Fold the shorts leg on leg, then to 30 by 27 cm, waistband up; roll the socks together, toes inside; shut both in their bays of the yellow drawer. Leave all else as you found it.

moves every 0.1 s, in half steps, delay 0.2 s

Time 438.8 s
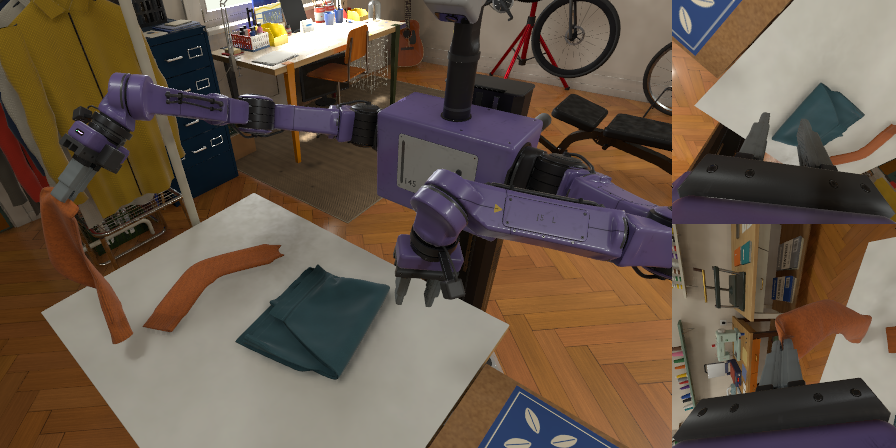C537 R376594402444559442512575565003e446598499 L528635375487599511401487502040e617598364

R494512508500484500500
R495514507498482501500
R498516507498482501500
R501516507499482498500
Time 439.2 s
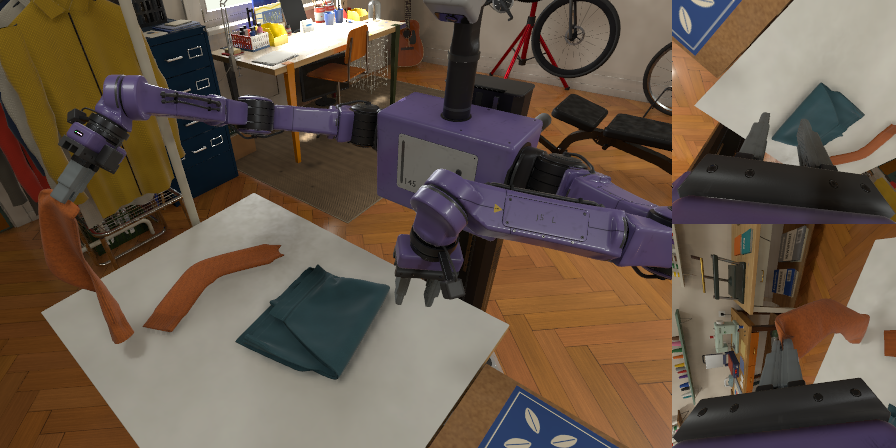C537 R375596403449559438507575565003e445600500 L528635375487599511401487502040e617598364

R502516506499482498500
R504516507500482500500
R505516506500482500500
R508518506500482500500e494520508
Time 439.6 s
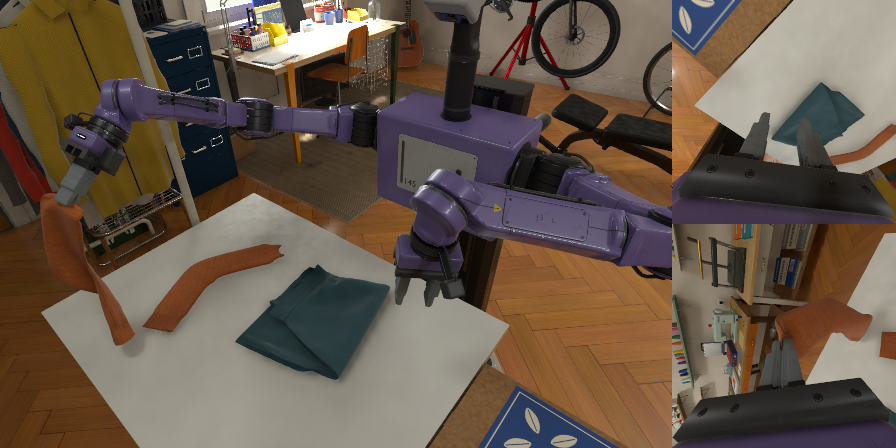C537 R375599405456559432500576565003e444602503 L528635375487599511401487502040e617598364

R511520507502484499500
R518522508503488500500
R523522509504492499500
R530524511504496499500
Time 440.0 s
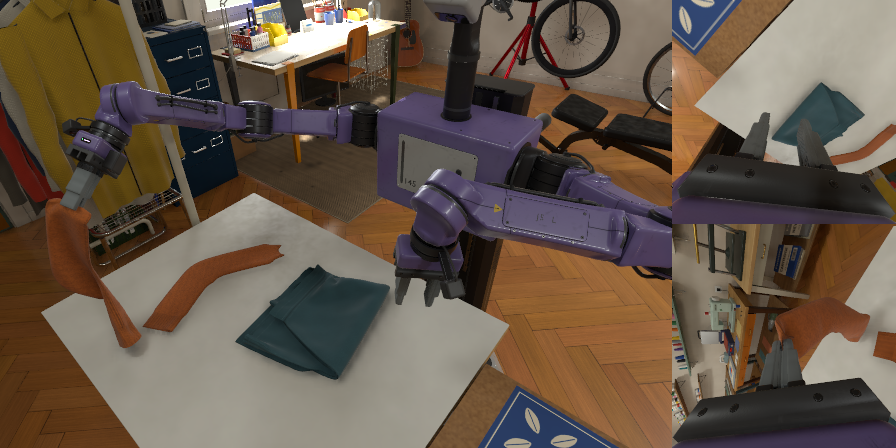C537 R376602406462559429494575566003e443605505 L528635375487599511401487502040e617599364

R532522512506498498500
R532524512507498499500
R530524511509500498500
R530524511
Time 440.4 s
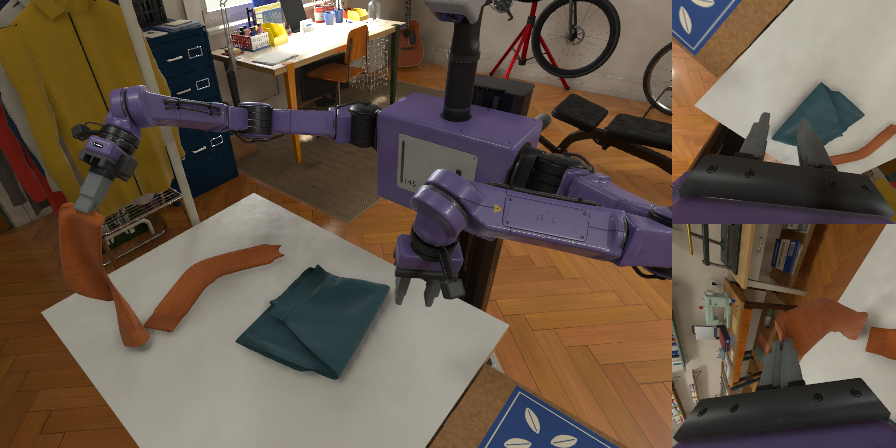C537 R380605407463561430494574567003e443606509 L528635375487599511401487502040e617599364

R530522511507502499500
R530522511507502499500
R529522512509502498500
R530520511
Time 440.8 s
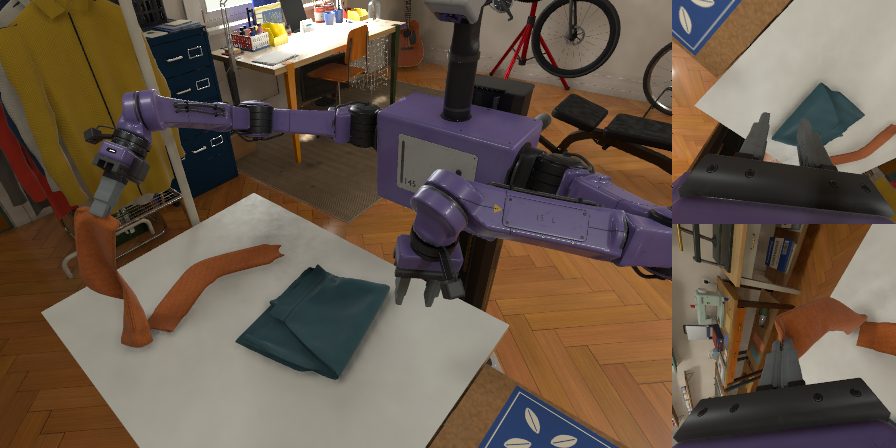C537 R385609409463564433495571570003e442608514 L528635375487599511401487502040e617599364

R530522511507500496500
R530522511509502498500
R530520511
R530518511507502499500
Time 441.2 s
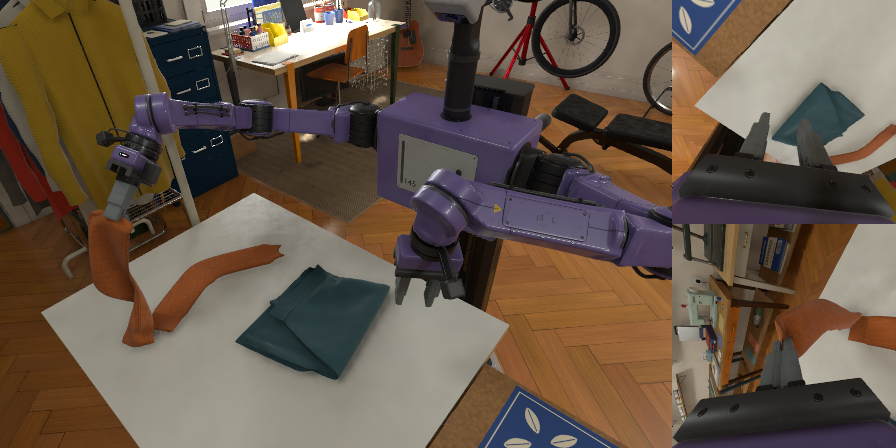C537 R389612411463567435496568573003e442608516 L528635375487599511401487502040e617598364

R528518511506502498500
R525514508506502498500
R519510507e500506506
R512506505504500499500
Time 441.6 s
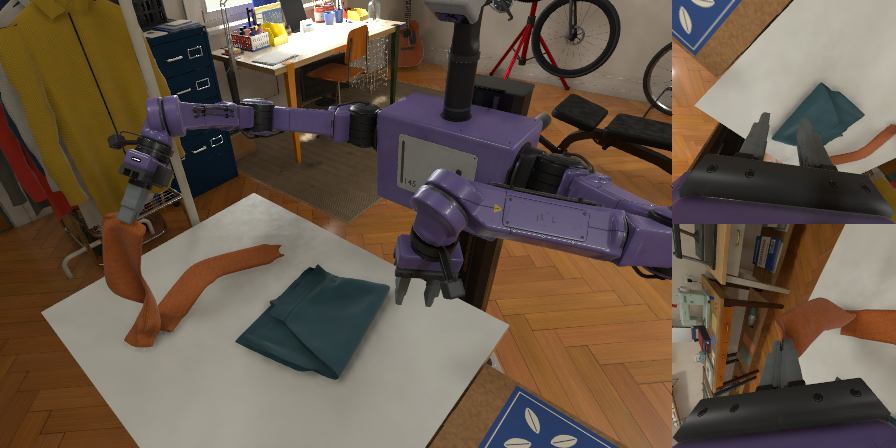C537 R395615412463570438498566575003e442608519 L528635375487599511401487502040e617598364

hold
hold
hold
hold
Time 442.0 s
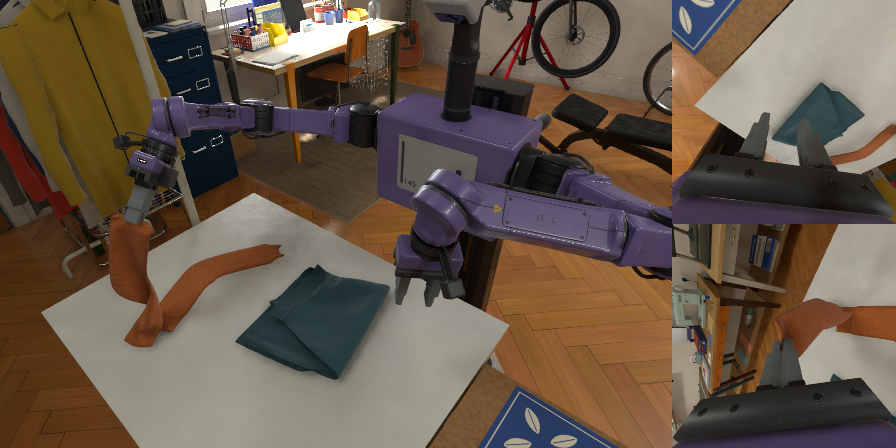C537 R396616413463571440498564577003e442609519 L528635375487599511401487502040e617599364

hold
R502500506501502502500
R503500513503506500500
R505500525504512499500
R507500533507516499500
R508502540507518499500
R511502543510520499500
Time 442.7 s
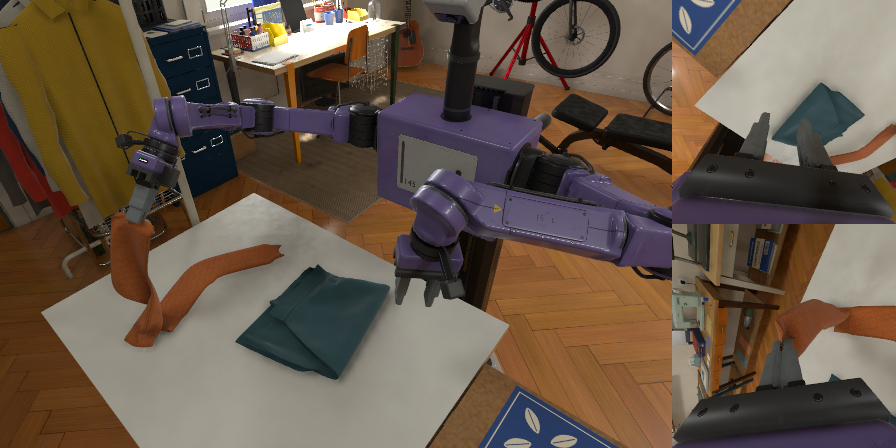C537 R396616415462572441500563577003e443609520 L528635375487599511401487502040e617599364

R512502545509520498500
R514502544509520498500
R512502542509522498500
R513504539511520498500
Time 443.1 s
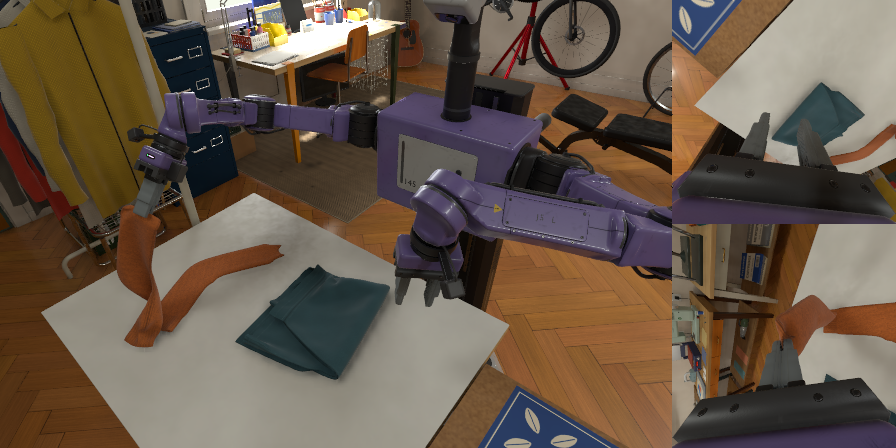C537 R398616422456574450510560579003e443607525 L528635375487599511401487502040e617599364

R514508535510518497500
R514510532510516497500
R515518530509516495500
R515522530507514496500
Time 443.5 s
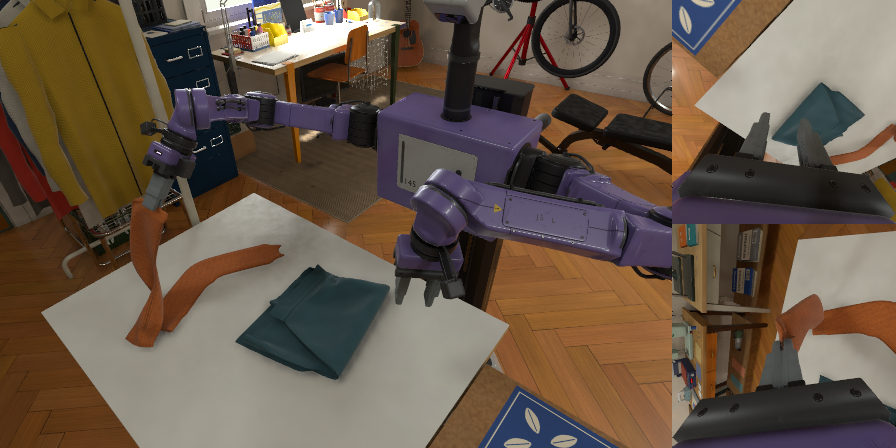C537 R400617428452577458519556581003e444606527 L528635375487599511401487502040e617599364

R513528528507514496500e501508510
R515532527507512496500e501508510
R514536525508514494500e501510510
R514538525508514494500e501510510
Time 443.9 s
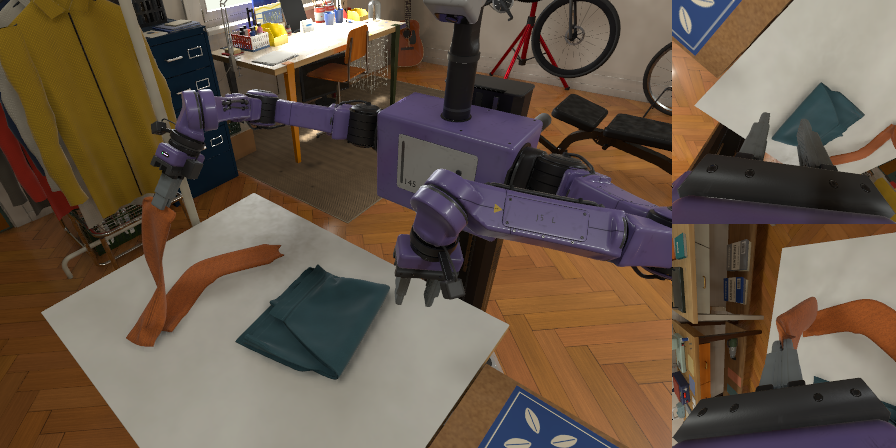C537 R403621433450580465526552581003e444607529 L528635375487599511401487502040e617599364

R514542525508514494500
R514542525509514495500
R514542525509514495500
R514542525507512496500
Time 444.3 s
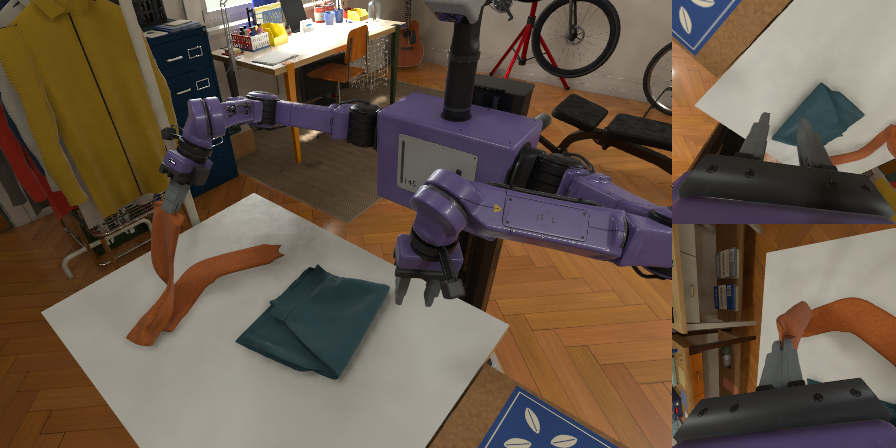C537 R404626436451582471533549581003e444608530 L528635375487599511401487502040e617598364

R514542525507512496500
R516540525506512495500
R516536525508514494500
R516534525506514492500
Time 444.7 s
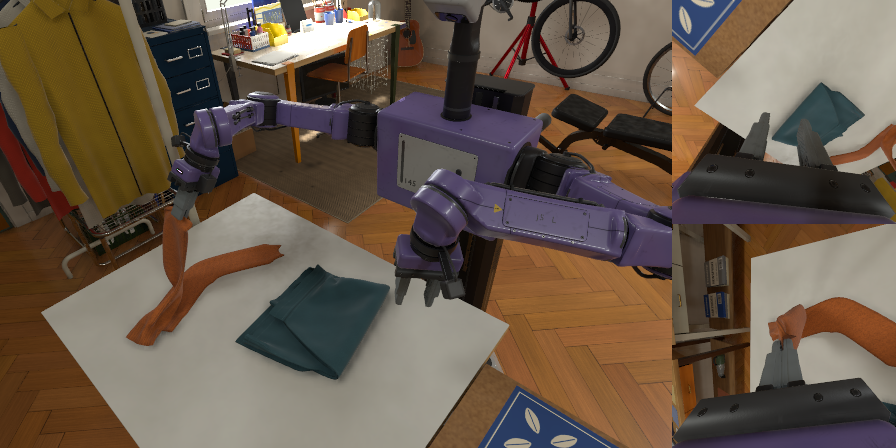C537 R407633440450584479540544580003e444609533 L528635375487599511401487502040e617598364

R518532524503514492500
R518534524503512492500
R521534524503512492500
R519534526503512492500
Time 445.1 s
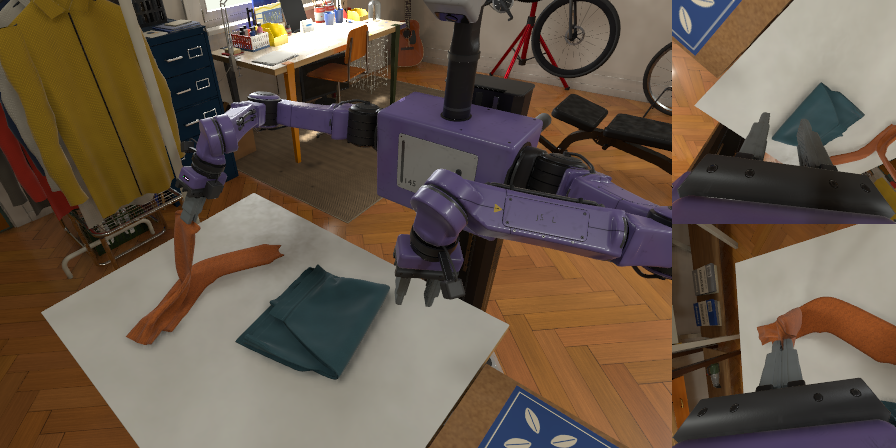C537 R409638444452586484547541578003e445610534 L528635375487599511401487502040e617598364

R521534524503512492500
R519532523503514492500
R521532522503514492500
R521532522502514490500
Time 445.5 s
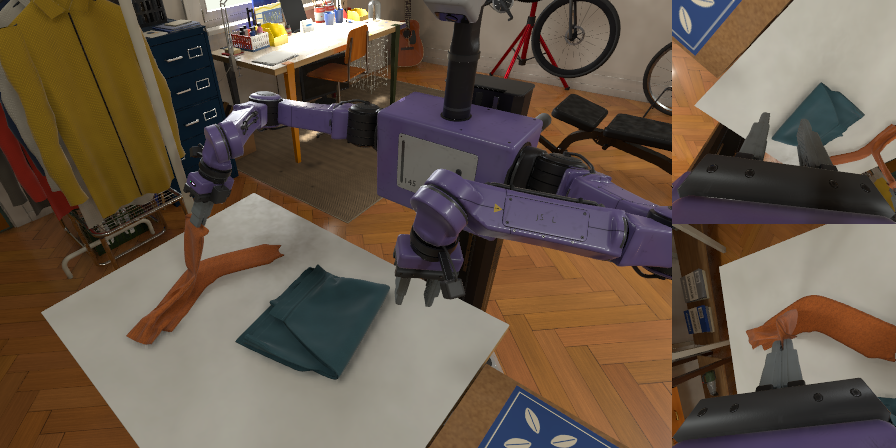C537 R412644448455589489554537575003e446611537 L528635375487599511401487502040e617598364

R521532522502512490500
R520528520503510492500
R517524517503508492500
R513520512503508495500
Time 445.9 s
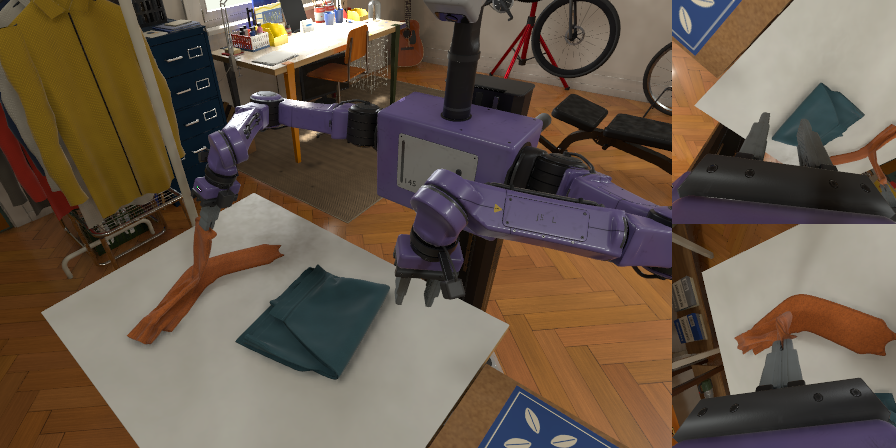C537 R416649451459591493561533572003e446611538 L528635375487599511401487502040e617598364

R509514508502506496500
R504506505
hold
hold
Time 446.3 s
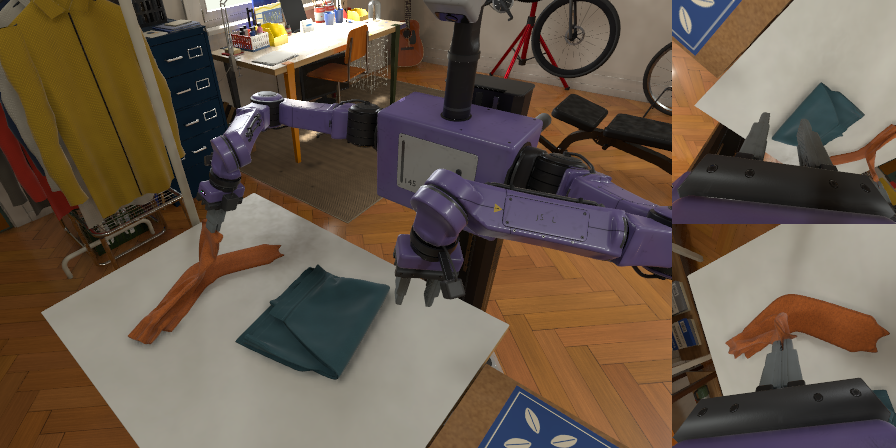C537 R418652453461592496565530570003e446612539 L528635375487599511401487502040e617598364

hold
R500500500
R501502502
R505506506500502497500
R511512509499506496500
R515518514499508493500
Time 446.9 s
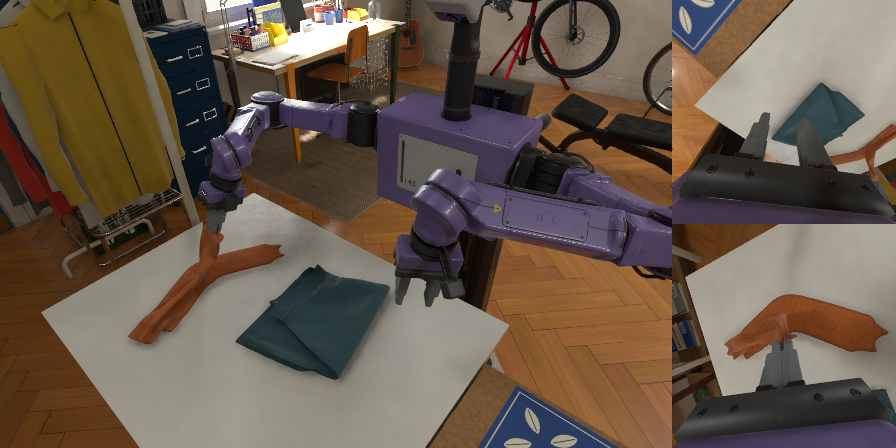C537 R418653454462592496565530570003e446612539 L528635375487599511401487502040e617598364

R518524518498510491500
R521528522499512490500
R522532523499512490500
R524532522499514490500
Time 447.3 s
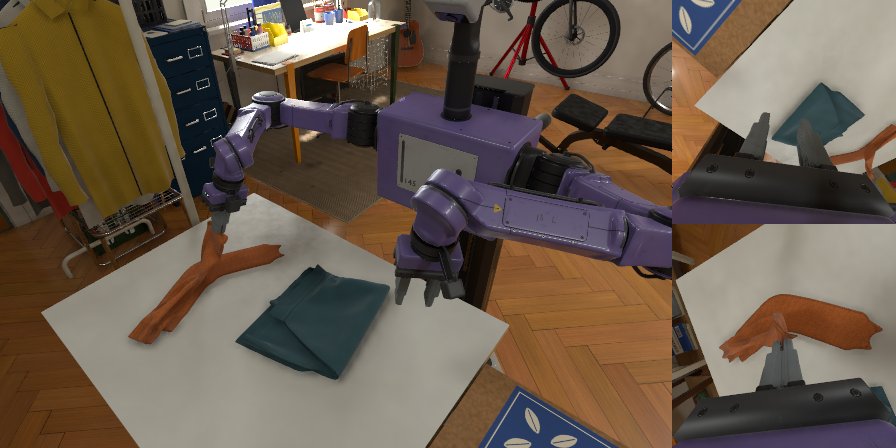C537 R420656456465594497570528566003e447612541 L528635375487599511401487502040e617598364

R524532522498512489500
R524530522498514489500
R524532522498512489500
R525532520498512489500
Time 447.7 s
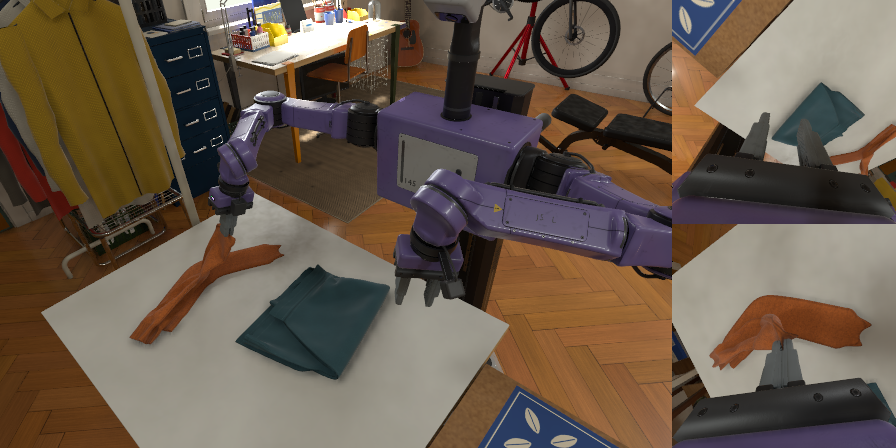C537 R424661460470596499576524561003e448613544 L528635375487599511401487502040e617598364

R525532520498512489500
R525532520499514490500
R524532519499514490500
R524532519499512490500
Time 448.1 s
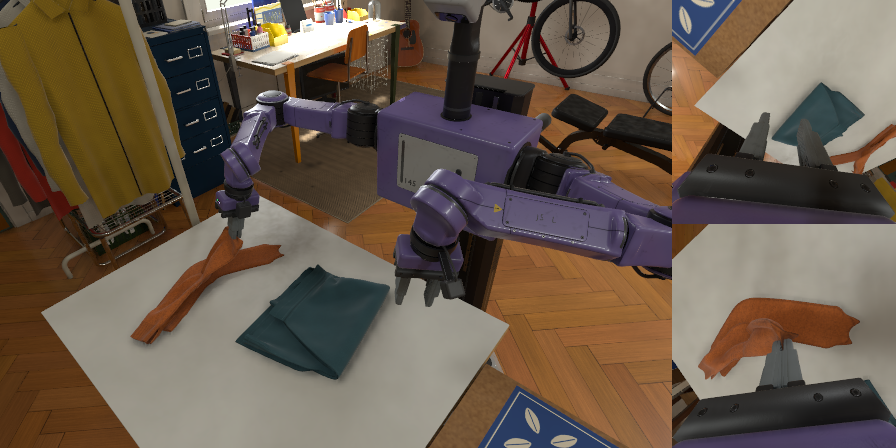C537 R428666463476597499581520555003e449614547 L528635375487599511401487502040e617598364

R524532519498512489500
R526532518497510490500
R526532518497512490500
R526532518498510491500
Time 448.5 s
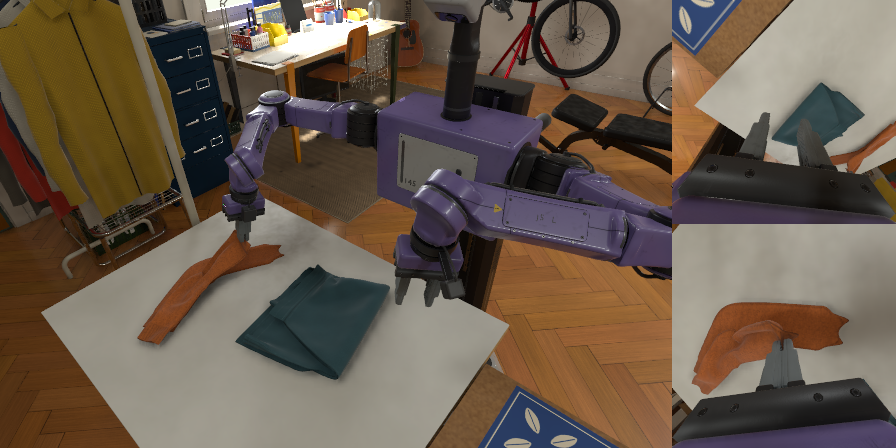C537 R431671465481598500585517550003e450615549 L528635375487599511401487502040e617598364

R527532516498510491500
R526532515498510491500
R526532515497510490500
R526532515497510490500
